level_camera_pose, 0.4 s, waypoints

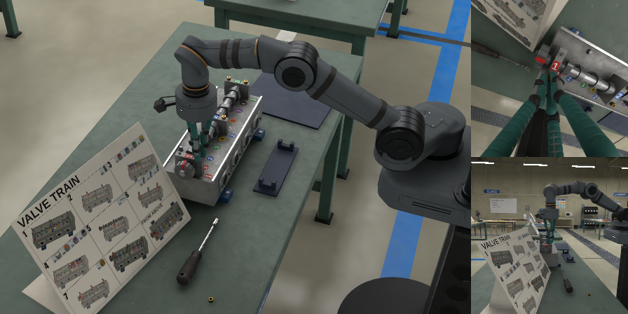R -88 1144 1319, 0 100 0, -74 0 67, 8. Base. Camera 1320, 0 66 75, 100 -1 0
R478786580500600500426500567008 B500500500

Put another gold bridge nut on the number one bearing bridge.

R478787580500600500486500599000
